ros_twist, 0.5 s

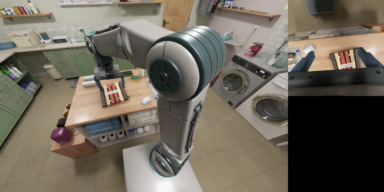R 428 204 358, 0 0 -100, 0 100 0, 110. Base. Head -14 48. Camera 0 130 725, 65 -16 -74, -24 -97 0

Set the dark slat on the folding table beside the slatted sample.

twist: {linear: {x: 0.001, y: 0.000, z: 0.000}, angular: {x: 0.00, y: 0.00, z: 0.00}}
gripper: {position: 0.110}
cmd_vel: {linear: {x: -0.140, y: 0.015}, angular: {z: -0.439}}
head: {pan: 0.00, tilt: 0.00}
